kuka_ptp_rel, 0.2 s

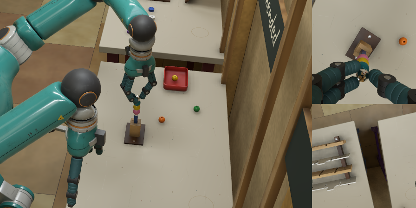R joints 166 74 -98 77 122 -115 -50, 498 -263 307, 0 0 -100, 0 100 0, 126, tips 0 -75 146, 12 74 147, -12 74 147. L joints 152 70 -97 96 -61 94 93, 514 178 162, 1 0 -100, 79 62 1, 9, tips 0 14 146, 12 -12 147, -12 -13 147. Torso joints 312. Base. Camera 741 -940 1150, -11 74 -66, 97 22 8

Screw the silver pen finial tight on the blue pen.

L: GRIP(0.0)
L: SET_thumb({thumb_x 0.0, thumb_y 0.9, thumb_z -0.8})
L: SET_index({index_x 0.0, index_y 4.3, index_z 0.1})
L: SET_middle({middle_x 0.0, middle_y -0.3, middle_z 0.3})
